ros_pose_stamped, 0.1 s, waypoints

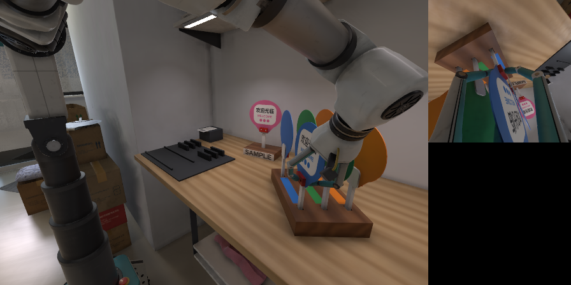R 473 -589 958, 40 46 -79, 7 85 53, 18, tips 0 -14 200, 17 10 200, -11 6 200. Base. Camera 5 -786 1209, 61 73 -31, 76 -65 -4
pose: {position: {x: 0.4727, y: -0.5887, z: 0.9581}, orientation: {x: 0.089, y: 0.942, z: 0.263, w: 0.187}}
gripper: {position: 0.0184}
thumb: {thumb_x: 0.0000, thumb_y: -0.0143, thumb_z: 0.1998}
index: {index_x: 0.0173, index_y: 0.0098, index_z: 0.2002}
middle: {middle_x: -0.0114, middle_y: 0.0056, middle_z: 0.2004}
base: {forward: 0.0000, left: 0.0000, turn_left: 0.000}

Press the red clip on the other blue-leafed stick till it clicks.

pose: {position: {x: 0.4718, y: -0.5890, z: 0.9577}, orientation: {x: 0.089, y: 0.942, z: 0.263, w: 0.187}}
gripper: {position: 0.0021}
thumb: {thumb_x: 0.0000, thumb_y: -0.0145, thumb_z: 0.1998}
index: {index_x: 0.0155, index_y: 0.0087, index_z: 0.1998}
middle: {middle_x: -0.0048, middle_y: 0.0029, middle_z: 0.1993}
